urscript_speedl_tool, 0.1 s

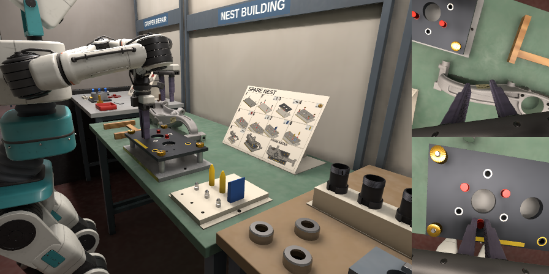R -246 310 1016, 0 100 0, 55 0 -83, 16. L -191 206 1293, 0 100 0, -85 0 52, 44. Base. Camera 384, 0 30 95, 100 0 0

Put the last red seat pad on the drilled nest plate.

speedl(in_tool([0.000, 0.000, 0.000, 0.00, 0.00, 0.00]), a=5) # right
rq_move(194) # right
speedl(in_tool([0.000, 0.000, 0.000, 0.00, 0.00, 0.00]), a=5) # left
rq_move(167) # left
set_base([0.000, 0.000, 0.00])
